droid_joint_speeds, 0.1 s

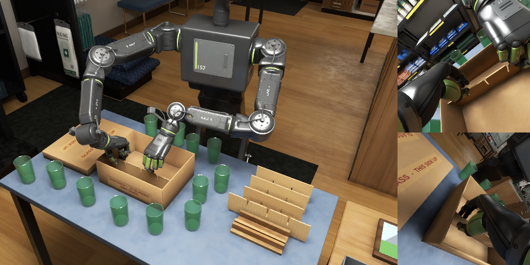R joints 91 30 -125 58 -44 92 24, 481 -249 81, -2 14 -99, -98 18 5, 17, tips 15 31 125, 24 63 125, 6 63 125, -10 40 66, -22 39 59. L joints 63 8 -83 95 23 -79 73, 504 -97 109, 8 -7 -99, -97 24 -9, 6, tips 14 -37 124, 23 -57 125, 6 -58 125, -10 -40 66, -21 -39 59. Torso joints 465. Base. Camera 1361 344 981, -77 -24 -60, -32 95 3

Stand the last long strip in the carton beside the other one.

[0.00, 0.00, 0.00, 0.00, 0.00, 0.00, 0.00, 0.83, 0.000, 0.000, 0.000, 0.000, 0.000, 0.000, 0.000, 0.000, 0.000, 0.000, 0.000, 0.000, 0.000, 0.000, 0.000, 0.11, 0.00, 0.12, 0.10, 0.13, -0.16, -0.06, 0.86, 0.011, 0.068, 0.000, 0.000, -0.076, 0.000, 0.000, -0.059, 0.000, 0.000, 0.000, 0.000, 0.000, 0.000, 0.000, 0.000, 0.000, 0.000, 0.00]
